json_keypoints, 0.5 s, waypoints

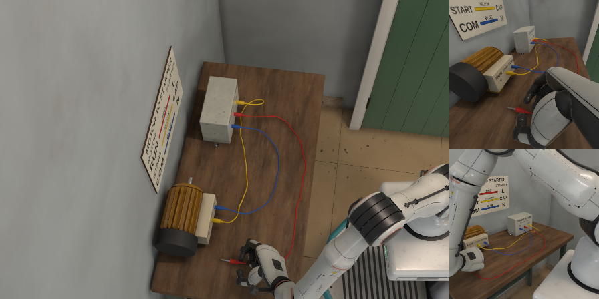R 627 120 45, 66 -9 -75, -13 -99 1, 13, tips 24 42 155, 25 91 157, 9 61 105, -14 57 93, -31 56 85. Base. Camera 550 620 1848, 6 -45 -89, -100 -2 -6
{"arm": {"points": [548.5, 131.0, 134.3, 629.6, 136.4, 44.5, 625.3, 103.6, 44.7], "thumb": [24.3, 42.0, 154.6], "index": [24.6, 91.4, 156.8], "middle": [8.7, 61.3, 105.3], "ring": [-14.4, 56.8, 93.5], "little": [-30.7, 55.9, 84.7]}, "base": [0.0, 0.0, 0.000]}

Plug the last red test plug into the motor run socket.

{"arm": {"points": [591.5, 106.6, 109.7, 641.9, 114.9, -0.1, 636.8, 82.8, 0.0], "thumb": [24.3, 42.6, 154.5], "index": [24.6, 90.5, 156.6], "middle": [8.7, 61.5, 105.6], "ring": [-14.5, 56.7, 93.4], "little": [-30.5, 55.9, 84.3]}}
